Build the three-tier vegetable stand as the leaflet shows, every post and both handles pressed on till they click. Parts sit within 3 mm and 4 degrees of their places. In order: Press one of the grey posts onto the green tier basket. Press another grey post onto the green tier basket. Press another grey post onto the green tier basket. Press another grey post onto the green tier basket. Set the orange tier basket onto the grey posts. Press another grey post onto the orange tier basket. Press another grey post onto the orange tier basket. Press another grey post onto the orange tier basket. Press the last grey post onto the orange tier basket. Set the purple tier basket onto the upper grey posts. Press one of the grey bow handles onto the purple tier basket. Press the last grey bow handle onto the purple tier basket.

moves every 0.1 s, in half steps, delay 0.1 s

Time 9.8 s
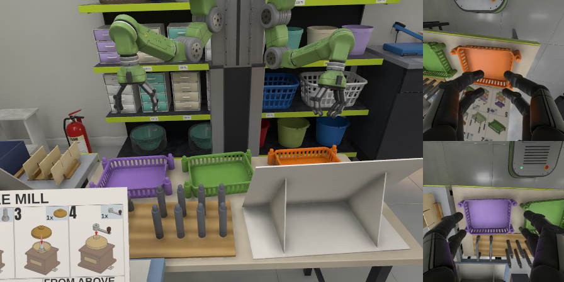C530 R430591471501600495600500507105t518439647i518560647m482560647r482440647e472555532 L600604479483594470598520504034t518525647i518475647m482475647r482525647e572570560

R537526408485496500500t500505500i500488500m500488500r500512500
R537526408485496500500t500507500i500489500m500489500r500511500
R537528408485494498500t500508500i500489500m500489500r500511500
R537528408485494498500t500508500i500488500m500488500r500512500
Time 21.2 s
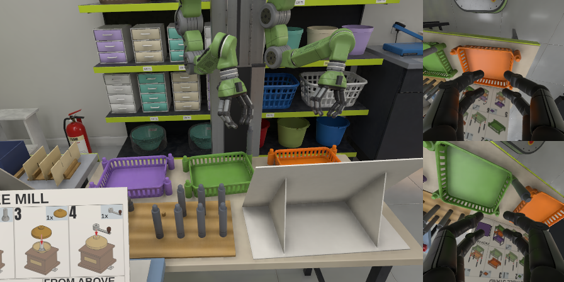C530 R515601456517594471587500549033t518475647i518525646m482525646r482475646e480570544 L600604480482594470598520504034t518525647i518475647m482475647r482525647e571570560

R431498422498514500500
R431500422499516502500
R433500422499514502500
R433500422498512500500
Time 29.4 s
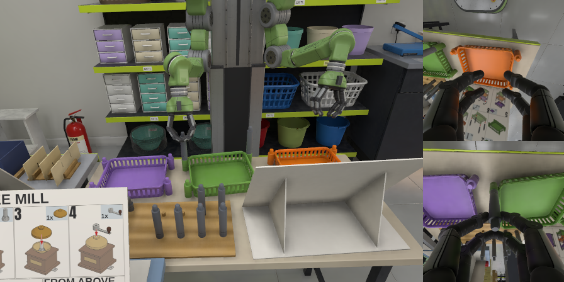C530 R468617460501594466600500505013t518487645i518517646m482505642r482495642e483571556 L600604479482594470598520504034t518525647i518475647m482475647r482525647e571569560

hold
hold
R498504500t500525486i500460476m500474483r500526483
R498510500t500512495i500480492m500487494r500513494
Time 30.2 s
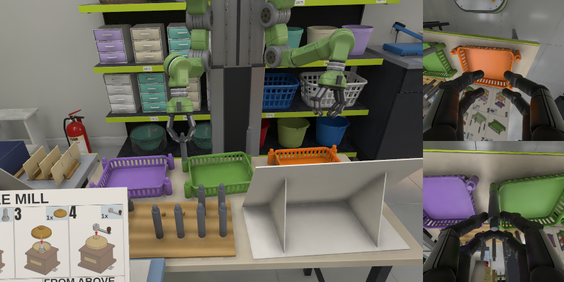C530 R468617461502594465600500505018t518484646i518519647m482507643r482493643e483571556 L600604480482594470598520504034t518525647i518475647m482475647r482525647e571569560

R500498502t500498500i500503500m500503500r500497500
R500494502t500492500i500507500m500512502r500488502
R500478508t500490501i500505500m500514503r500486503
R498460515t500494501i500503500m500512503r500487503
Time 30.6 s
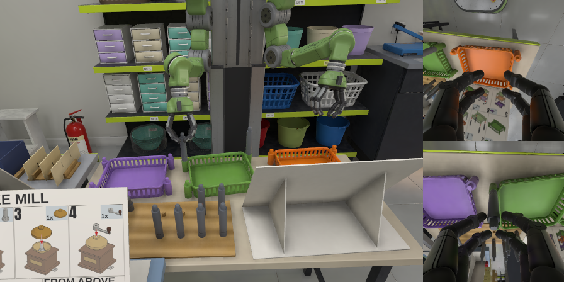C530 R468617461502594465600500505029t518478646i518524647m482514644r482486644e483571556 L600604480482594470598520504034t518525647i518475647m482475647r482525647e571569560

R499446513t500499501m500508502r500492502
R499434502
R498424482500498500500
R497416462500496500500r500499500
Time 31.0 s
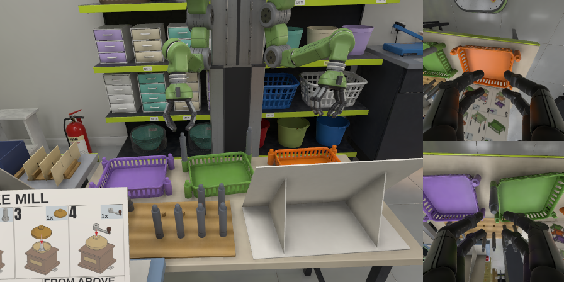C530 R468604462502594465600500505034t518475647i518525647m482524646r482476646e483569556 L600604480482594470598520504034t518525647i518475647m482475647r482525647e571569560

R498412449r500499500
R497412445502496500500
R497412445
R497410447500496500500
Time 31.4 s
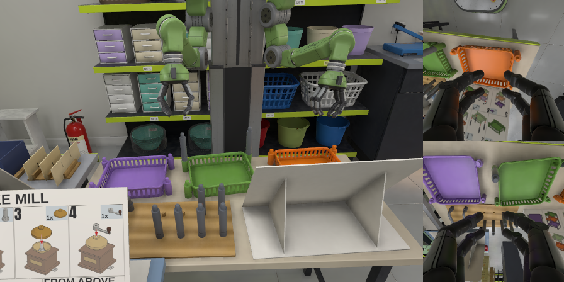C530 R467585451503594466600500508034t518475647i518525647m482524646r482475646e480565540 L600604479482594470598520504034t518525647i518475647m482475647r482525647e571569560

R498410449
R498414445500496500500
R506432433500496500500
R514460424498494500500
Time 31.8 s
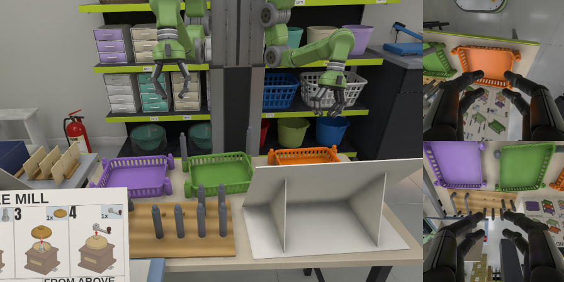C530 R467566438504594466599500511034t518475647i518525647m482524646r482475646e476554523 L600604480482594470598520504034t518525647i518475647m482475647r482525647e571569560

R523508426498494500500
R529552435498496500500
R532578449498496499500e511532485
R531588459e512536497 Le500498500
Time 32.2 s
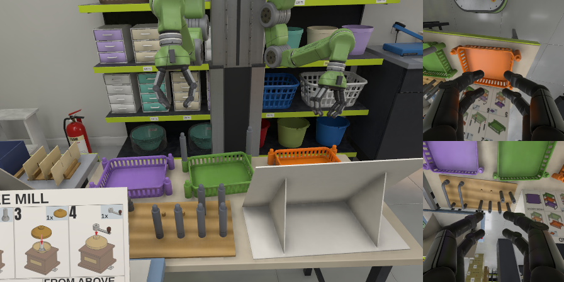C530 R472571423505594467599500514034t518475647i518525647m482524646r482475646e476552509 L600604479482594470598520504034t518525647i518475647m482475647r482525647e571569560

R531592466498498499500
R530592464496496501500e506522500 Le501508498
R531592461496496501500
R532594463
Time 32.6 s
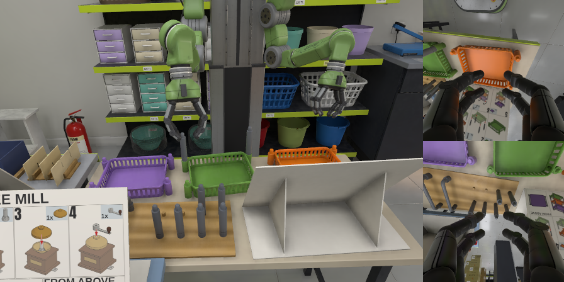C530 R478590414505594467599500517034t518475647i518525647m482524646r482475646e478557507 L600604480483594470598520504034t518525647i518475647m482475647r482525647e571570560

R530590464498498499500
R527584468498496499500
R519568479
R512548489
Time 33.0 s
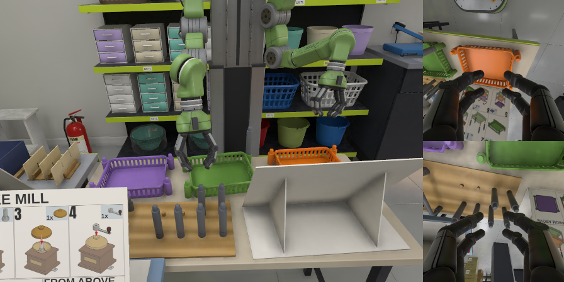C530 R484609405506594467598500519034t518475647i518525647m482524646r482475646e480560503 L600604479483594470598520504034t518525647i518475647m482475647r482525647e571570560

R506526499
hold
hold
hold
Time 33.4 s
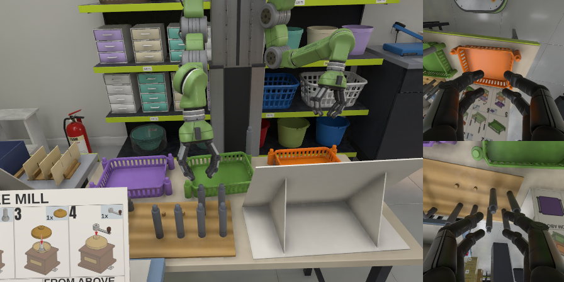C530 R485613404507594466598500519034t518475647i518525647m482524646r482475646e481561502 L600604480482594470598520504034t518525647i518475647m482475647r482525647e571570560

R500520494
R501540487t500502500i500498500m500499500r500502500
R502546485t500505499i500494499m500494499r500506499
R503542487t500502500i500498500m500499500r500501500
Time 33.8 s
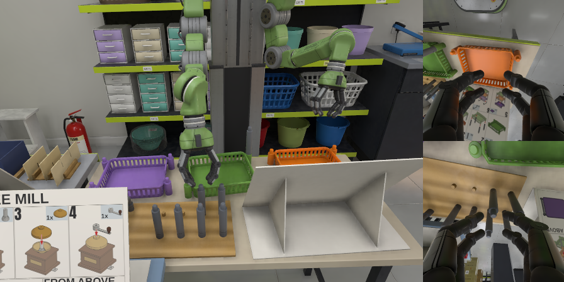C530 R486619402507594467598500519031t518477647i518524647m482524646r482476646e481562501 L600604480482594470598520504034t518525647i518475647m482475647r482525647e571570560

R503538489t500506500i500494500m500494500r500505500
R502532491t500510501i500490501m500490501r500510501
R501518496t500506498i500491498m500491498r500509498
Rt500516492i500475488m500477489r500524489
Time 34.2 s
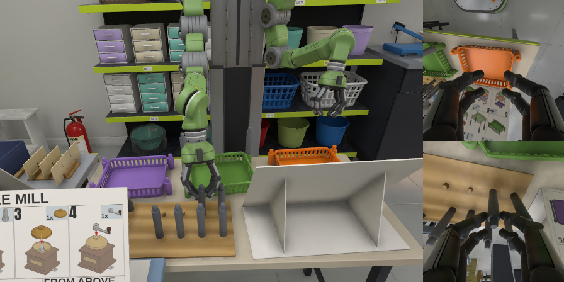C530 R486627400507594466598500519018t518484647i518518647m482516647r482484647e481561498 L600604479482594470598520504034t518525647i518475647m482475647r482525647e571570560

Rt500526485i500462477m500467479r500534479
Rt501529484i500461475m500469480r500531480
Rt501530484i500460475
hold
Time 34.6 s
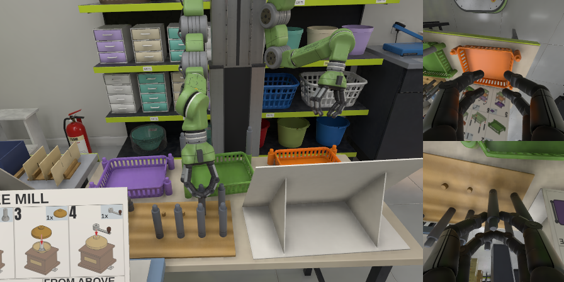C530 R486628400507594466598500519015t518485646i518516646m482505641r482495641e481561498 L600604480482594470598520504034t518525647i518475647m482475647r482525647e571570560

hold
R501476504
R502454508500498500500
R513448528500494500500
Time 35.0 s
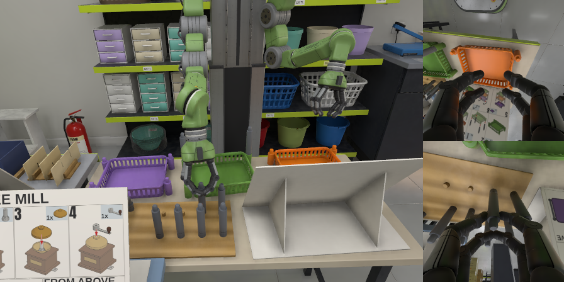C530 R486624400507594466598500519014t519485646i518516646m482505641r482495641e481561498 L600604479482594470598520504034t518525647i518475647m482475647r482525647e571570560

R527448551500490500500
R538448569500488500500
R546452575500488500500
R560464574502488500500
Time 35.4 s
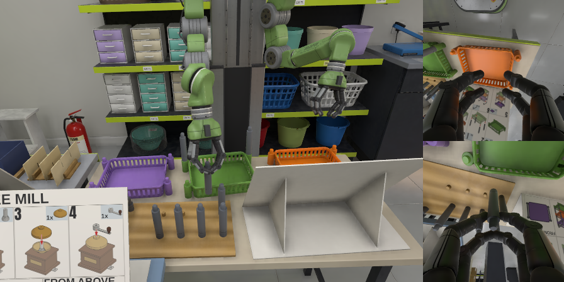C530 R493613411509593466596501526014t519485646i518516646m482505641r482495641e482564507 L600604480482594470598520504034t518525647i518475647m482475647r482525647e571570560

R572474566502486500500
R586488548502486500500
R597496533502488500500
R601498524502488500500
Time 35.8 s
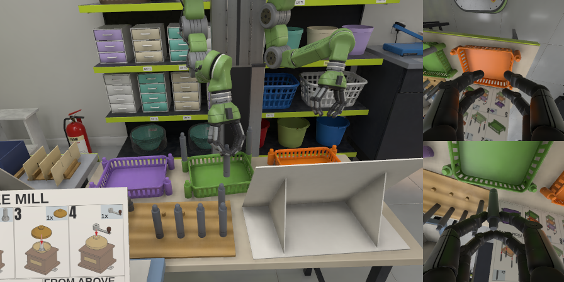C530 R510608423512594467593501536014t519485646i518516646m482505641r482495641e485566517 L600604480482594470598520504034t518525647i518475647m482475647r482525647e571570560

R600498520502486500500
R598500519500486498500t499529484i501459474
R589502519500488498500
R565508513500492498500
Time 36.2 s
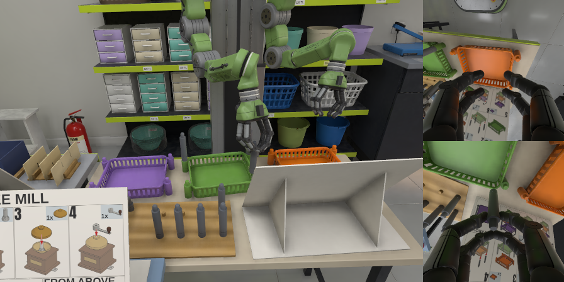C530 R532609427515594469590501544014t518485646i518516646m482505641r482495641e491565517 L600604479482594470598520504034t518525647i518475647m482475647r482525647e571570560

R537514507500494498500
R514512505
hold
hold
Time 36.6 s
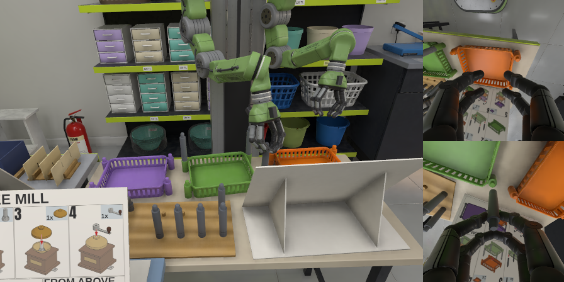C530 R539611429516594469588500547014t518485646i518516646m482505641r482495641e494565516 L600604479482594470598520504034t518525647i518475647m482475647r482525647e571570560

hold
R492500510
R488502519
R488502519
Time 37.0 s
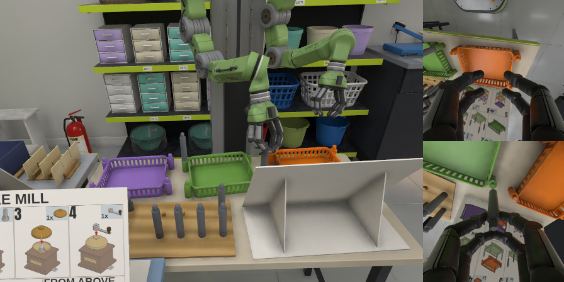C530 R538611430517594469588500547014t518485646i518516646m482505641r482495641e494566517 L600604479482594470598520504034t518525647i518475647m482475647r482525647e571570560

R491500513
R496502507
R499504502
R499510502
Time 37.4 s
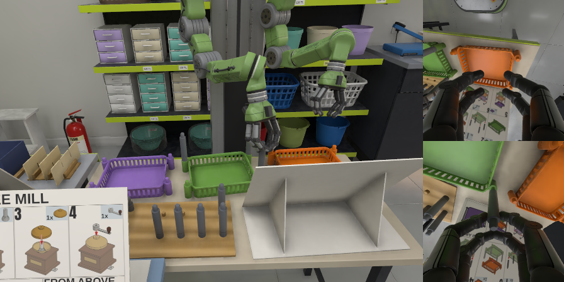C530 R537612432517594469588500547014t518485646i518516646m482505641r482495641e492567519 L600604480482594470598520504034t518525647i518475647m482475647r482525647e571570560

R499514502
R499516502
R498514500
R499508502
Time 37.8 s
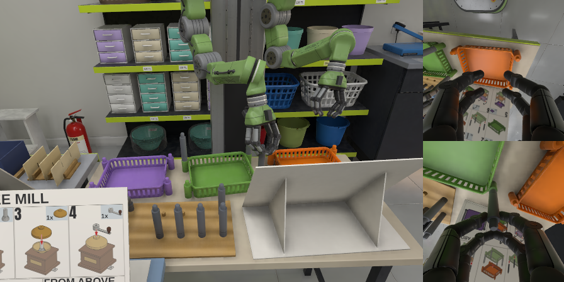C530 R537615432517594469588500547014t518485646i518516646m482505641r482495641e492567520 L600604479482594470598520504034t518525647i518475647m482475647r482525647e571570560

R500502502
hold
hold
R498504500
R498510500
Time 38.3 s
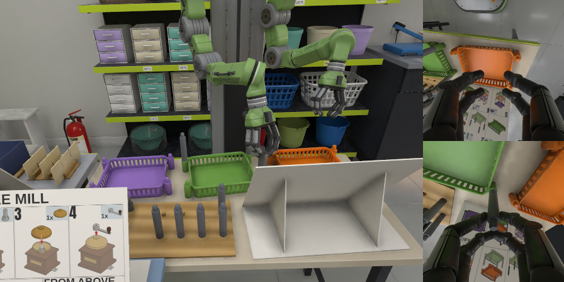C530 R537616432517594469588500547014t518485646i518516646m482505641r482495641e492568520 L600604479482594470598520504034t518525647i518475647m482475647r482525647e571570560

R499512502
R499516502
R499520502
R497526505
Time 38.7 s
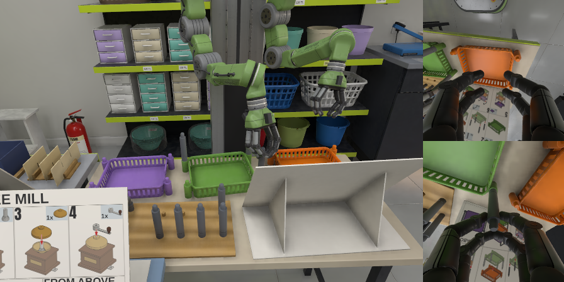C530 R537617432517593469588500547014t518485645i518516646m482505641r482495641e492568520 L600604480482594470598520504034t518525647i518475647m482475647r482525647e571570560

R497528505
R497530503502500501500
R497532503
hold
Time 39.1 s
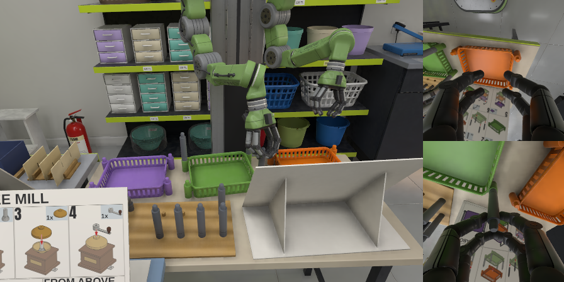C530 R537618432517593469588500547014t518485645i518516645m482505641r482495641e493568519 L600604480482594470598520504034t518525647i518475647m482475647r482525647e571570560

hold
R497514505
R497500505
R499492502
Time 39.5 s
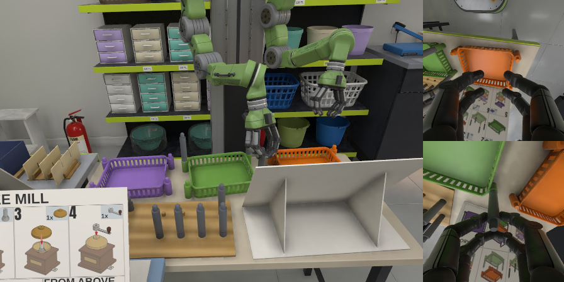C530 R537618432516594470588500547014t518485645i518516645m482505641r482495641e493568519 L600604480482594470598520504034t518525647i518475647m482475647r482525647e571570560

R499488502
hold
hold
hold
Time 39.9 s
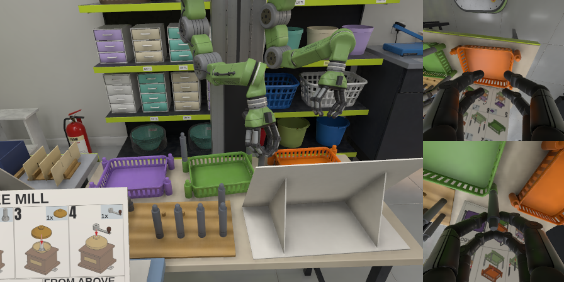C530 R537616432516594470588500547014t518485645i518516645m482505641r482495641e492568520 L600604479482594470598520504034t518525647i518475647m482475647r482525647e571570560

hold
hold
R500504500t500516493i500477490m500485492r500515492
R500508500t500501500i500499500m500499500r500501500
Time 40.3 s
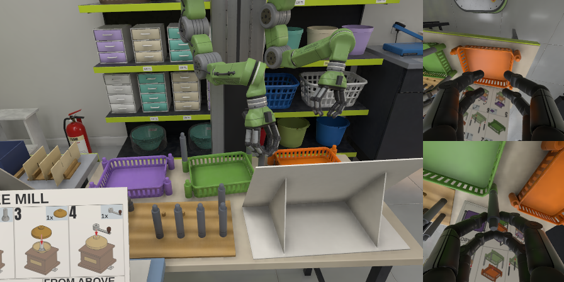C530 R537616432516594469588500547015t518485645i518516646m482505641r482495641e492568520 L600604479482594470598520504034t518525647i518475647m482475647r482525647e571570560

R499506502t500499500i500501500m500501500r500499500
Rt500499500i500501500m500501500r500499500
Rt500498499i500501499m500501499r500499499
Rt500498500i500501500m500502500r500498500
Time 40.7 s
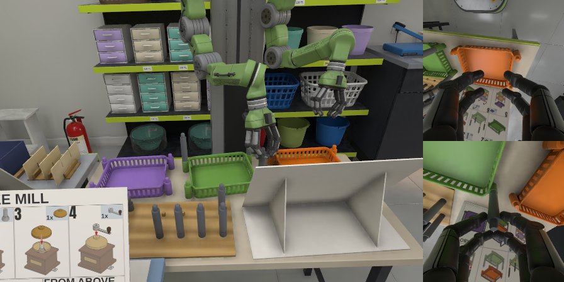C530 R537617432516594469588500547020t518483646i518519646m482507642r482493642e492568520 L600604480482594470598520504034t518525647i518475647m482475647r482525647e571570560

R499498502t500492500i500507500m500511502r500489502
R499492504t501494501m500514504r500486504
R496476509i500504500m500513503r500487503
R491456515500502500500m500508502r500492502
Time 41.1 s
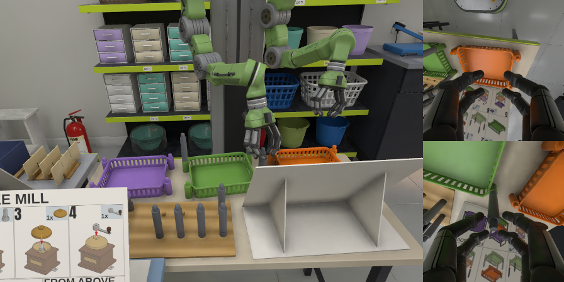C530 R537616433516594470588500547032t518476646i518524646m482518645r482482645e492568520 L600604479482594470598520504034t518525647i518475647m482475647r482525647e571570560

R490440517500504500500t500499500m500505501
R486436512500506500500m500503501r500497501
R465450482500512500500
R437470448500516500500
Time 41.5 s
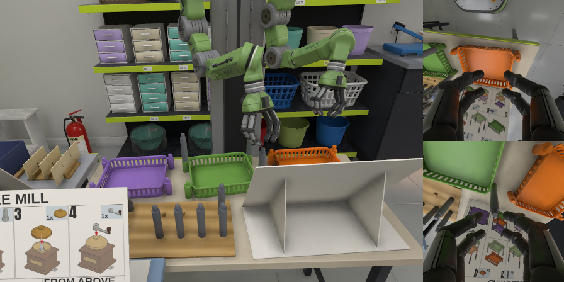C530 R534604435515594468590500544033t518475646i518525646m482524646r482476646e491566521 L600604480482594470598520504034t518525647i518475647m482475647r482525647e571570560

R423486431502516501500
R418498430502516501500
R421506431500516500500
R424514435498516500500
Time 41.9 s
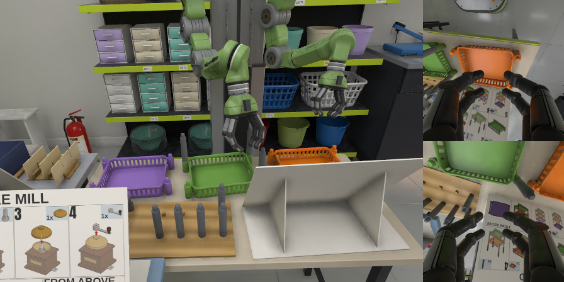C530 R517602419511594468595499532034t518475646i518525646m482525646r482475646e490563512 L600604479482594470598520504034t518525647i518475647m482475647r482525647e571570560

R427530440499516502500
R437544448498516500500
R456544464498512500500
R474536480498506500500
